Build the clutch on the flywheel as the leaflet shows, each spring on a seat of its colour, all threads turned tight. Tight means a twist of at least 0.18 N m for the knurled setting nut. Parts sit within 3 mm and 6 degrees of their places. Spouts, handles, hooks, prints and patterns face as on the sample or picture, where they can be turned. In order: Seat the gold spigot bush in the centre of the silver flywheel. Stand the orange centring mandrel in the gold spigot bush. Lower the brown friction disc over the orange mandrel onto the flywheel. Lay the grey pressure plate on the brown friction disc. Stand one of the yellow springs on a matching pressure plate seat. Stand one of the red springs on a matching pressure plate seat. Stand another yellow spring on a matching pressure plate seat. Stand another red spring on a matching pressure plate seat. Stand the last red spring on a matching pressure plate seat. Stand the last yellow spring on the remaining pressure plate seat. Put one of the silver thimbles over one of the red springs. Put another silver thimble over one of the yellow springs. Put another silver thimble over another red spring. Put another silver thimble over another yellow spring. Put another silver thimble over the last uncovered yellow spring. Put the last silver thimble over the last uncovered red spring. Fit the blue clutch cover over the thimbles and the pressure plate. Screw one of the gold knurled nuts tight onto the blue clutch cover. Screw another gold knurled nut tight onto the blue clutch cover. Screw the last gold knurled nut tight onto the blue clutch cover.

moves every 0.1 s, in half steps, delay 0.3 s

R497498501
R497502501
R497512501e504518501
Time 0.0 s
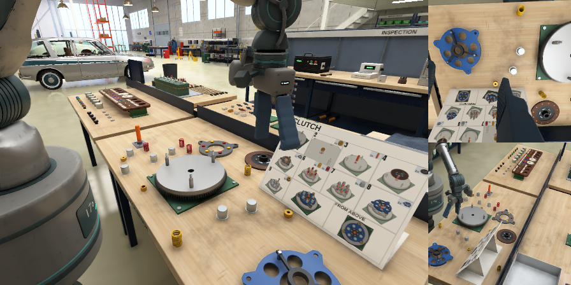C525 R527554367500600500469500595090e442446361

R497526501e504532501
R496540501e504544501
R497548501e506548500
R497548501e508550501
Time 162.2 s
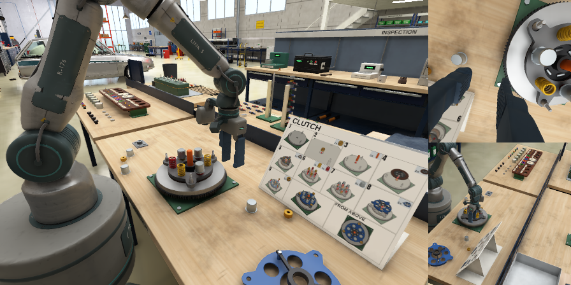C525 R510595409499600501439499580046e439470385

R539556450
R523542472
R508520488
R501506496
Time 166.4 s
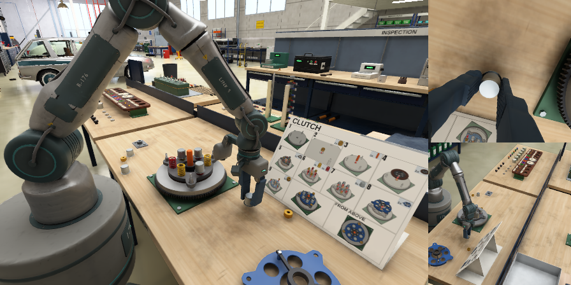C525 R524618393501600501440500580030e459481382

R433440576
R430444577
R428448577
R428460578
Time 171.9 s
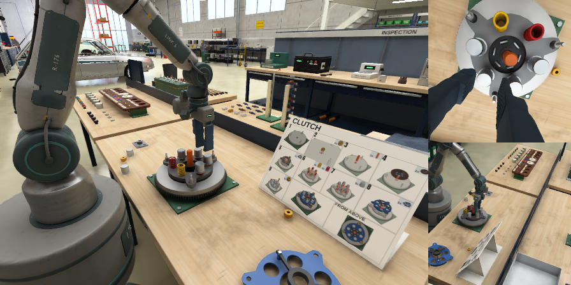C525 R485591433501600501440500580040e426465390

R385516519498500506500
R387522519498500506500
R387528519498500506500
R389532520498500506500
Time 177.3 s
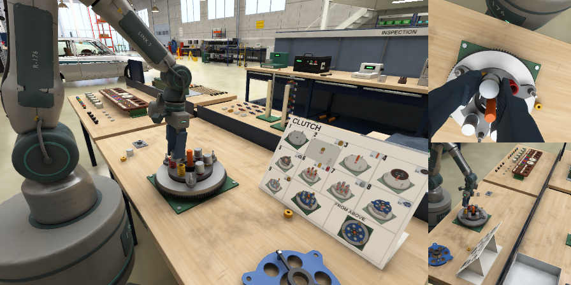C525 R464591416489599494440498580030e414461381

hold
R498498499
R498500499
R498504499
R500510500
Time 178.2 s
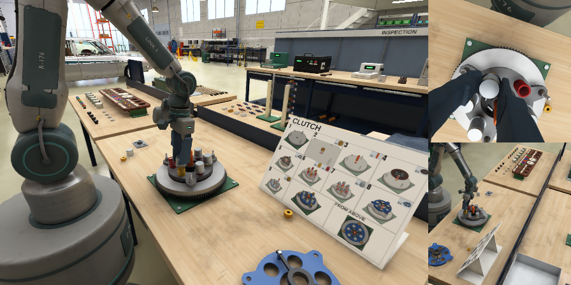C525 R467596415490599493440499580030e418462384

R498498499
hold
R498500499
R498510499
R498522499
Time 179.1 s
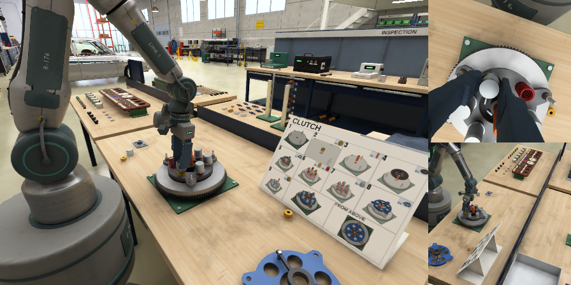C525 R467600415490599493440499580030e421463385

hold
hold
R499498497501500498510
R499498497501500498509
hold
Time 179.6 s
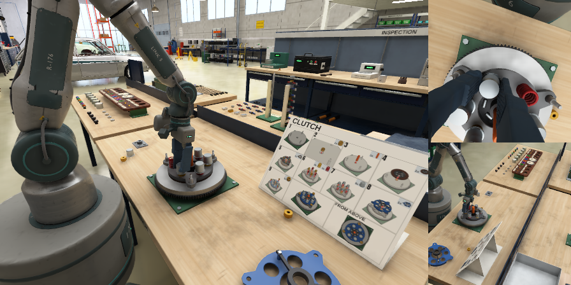C525 R467602415490599493440499580030e424464387

hold
hold
hold
hold
hold
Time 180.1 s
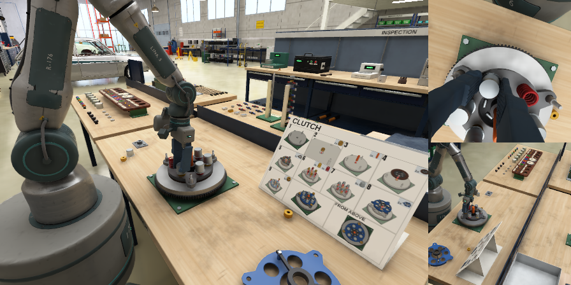C525 R467602415491599493440500580030e423464387

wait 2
R497496501
R497492501
R497480501
R495466502
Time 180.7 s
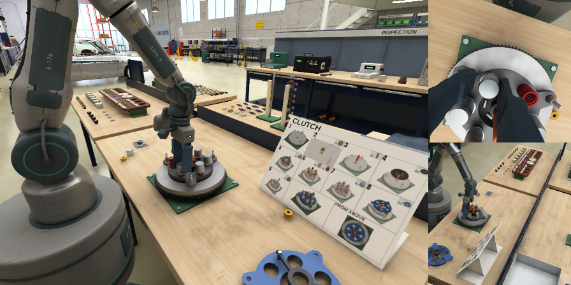C525 R467603415491599493440500580039e423464387

R479452518
R459446537
R440462557503500499500
R426486571503500497500
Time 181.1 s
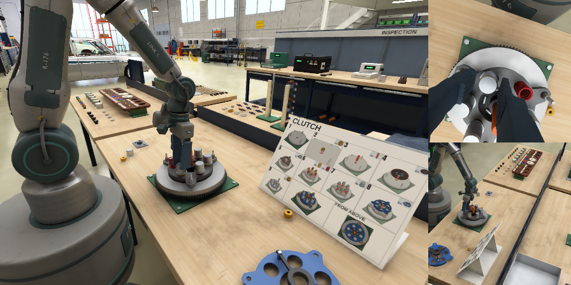C525 R466598416491599493440500580039e421463385

R418502577
R417508579503500499506
R418512577504500499500
R418514575504500499500
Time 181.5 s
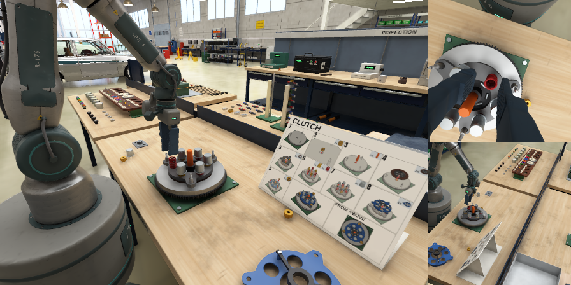C525 R453592428493600494440500580039e411461383

R418516575505500498500
R420518578
R420520578504500499500
R420522576504500499500
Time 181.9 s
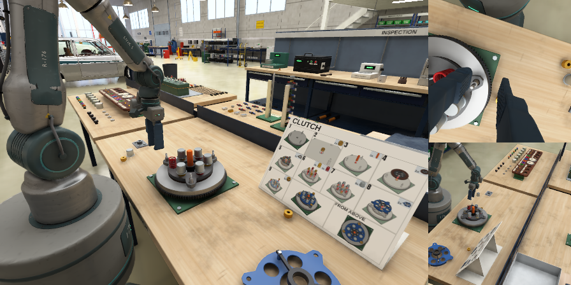C525 R437594444495600495440501580045e408462389

R418524575505500498500
R419526573
R421528574504500499500
R423530575504500499500
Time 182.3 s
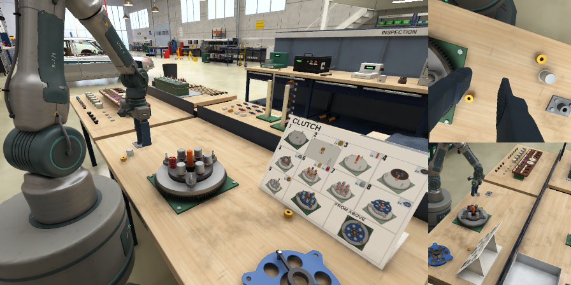C525 R421599460497600497440501580045e406464399

R424534571504500499500
R430536566504500499500
R449534548
R469528527503500499500
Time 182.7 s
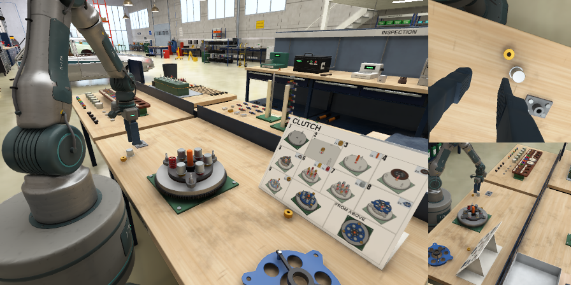C525 R405605475499600498440501580045e401468412

R488516511
hold
R499500497
hold
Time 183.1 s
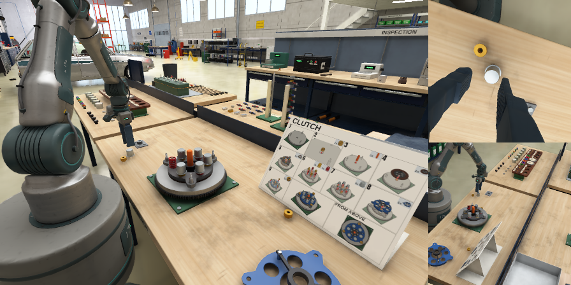C525 R396611484500600499440501580045e396474423

hold
hold
R501508498
R501518496
R501534496
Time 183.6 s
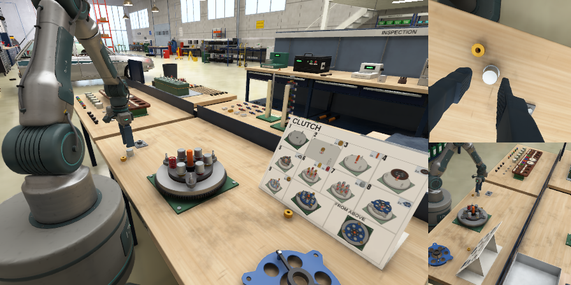C525 R395612485500600500440500580045e396474423

R499542497
R499540496
R499526497
R501512496
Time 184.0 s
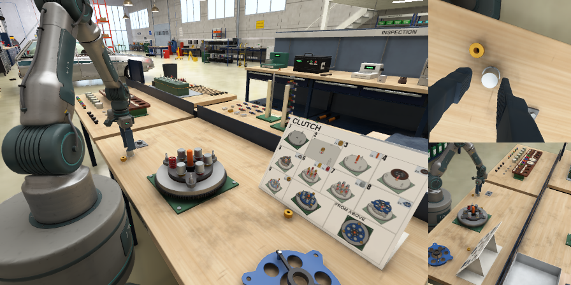C525 R396617484500600500440500580045e396476426

hold
hold
R499498497
R499498497500500500460
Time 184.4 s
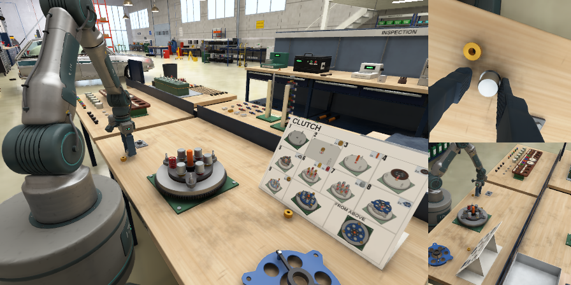C525 R396622484500600500440500580045e396479431

R499498497500500500460
R499498497500500500460
R499498497500500500470
hold
hold
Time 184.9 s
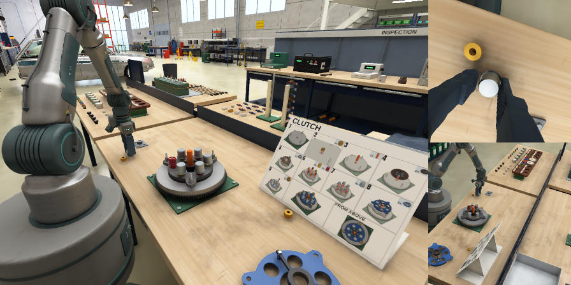C525 R396623484500600500440500580030e396479431

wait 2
R501484496
R508470490
R526454473
R546446455
R561444441
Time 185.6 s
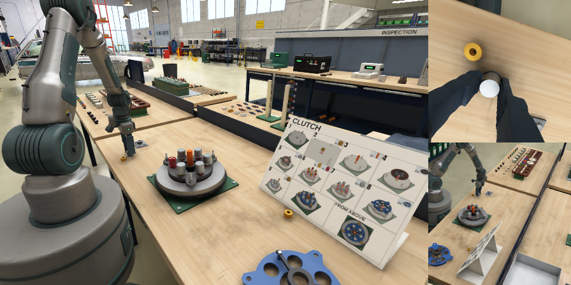C525 R396622484500600500440500580030e396479430

R568450435
R570456434
R570458434
R573460432
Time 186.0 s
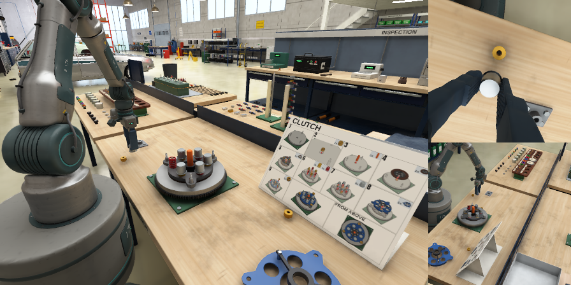C525 R403613478500600500440499580030e401472419

R573464430
R573466430
R573468430
R576468429
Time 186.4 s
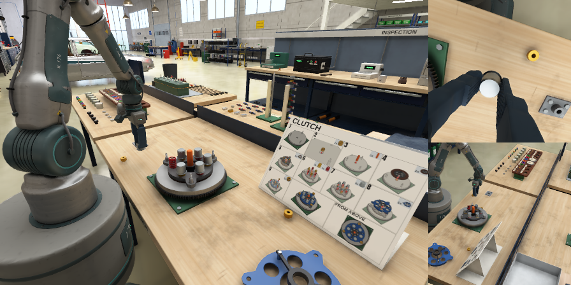C525 R419604463499600501440499580030e405465404

R576470429
R577474427
R576476429
R575482431
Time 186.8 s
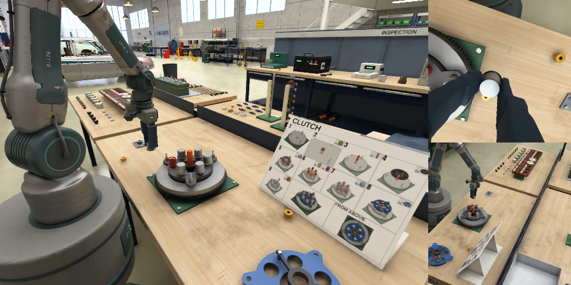C525 R433598450499600501440499580030e408462391

R569488435
R551502452
R530510470
R511510487
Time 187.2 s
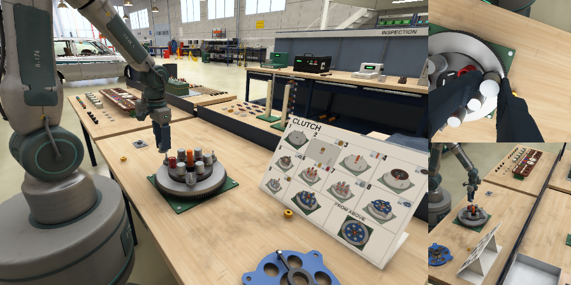C525 R450593435499600501440499580030e408461383

hold
hold
hold
R501502498
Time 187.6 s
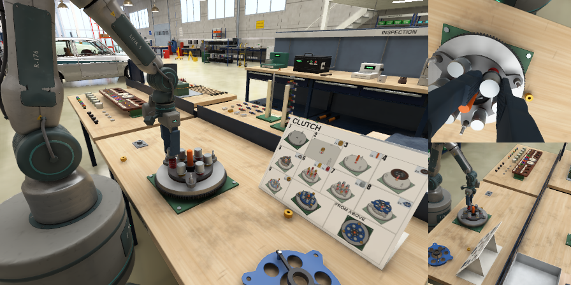C525 R458594428500600500440500580030e411461383

R501508498
R498512499
R498510499
hold
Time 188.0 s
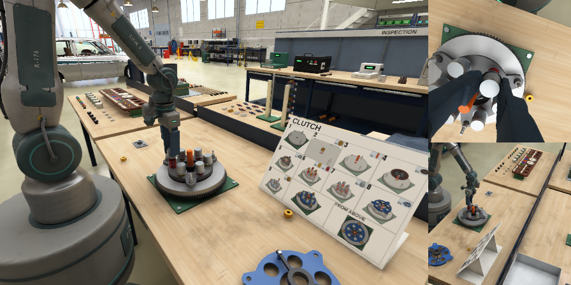C525 R458594428500600500440500580030e411461383

R499500497
hold
hold
R498510499
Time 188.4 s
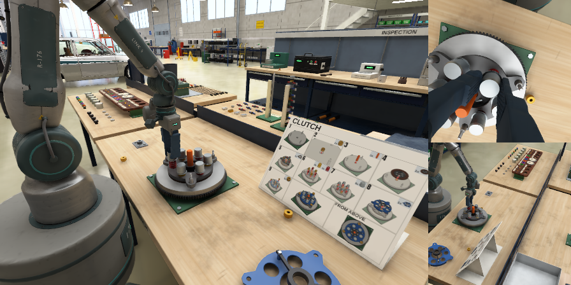C525 R458597428500600500440500580030e412461384

R499522497
R501528498
R501522498
R498512499
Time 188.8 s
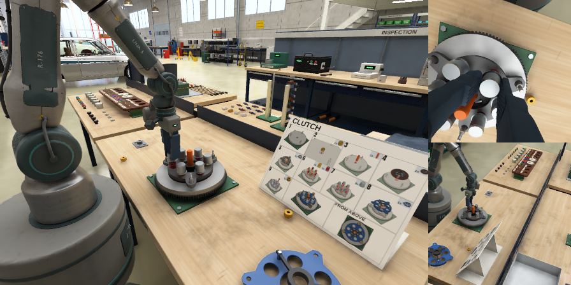C525 R458598428500600500440500580030e413461385

hold
hold
hold
R499498497500500500510
